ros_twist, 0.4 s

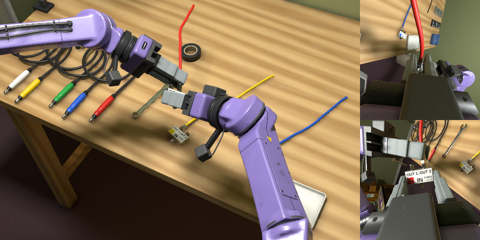R 575 48 1053, 4 91 -41, 61 -35 -71, 54. L 620 85 1059, 35 -75 -57, 7 -58 81, 17. Camera 92 -438 1865, 43 44 -79, 63 -77 -8

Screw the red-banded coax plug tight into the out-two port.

right_twist: {linear: {x: 0.000, y: 0.001, z: 0.000}, angular: {x: 0.00, y: 0.00, z: 0.00}}
right_gripper: {position: 0.044}
left_twist: {linear: {x: -0.011, y: -0.023, z: -0.006}, angular: {x: 1.18, y: 0.88, z: 0.59}}
left_gripper: {position: 0.017}
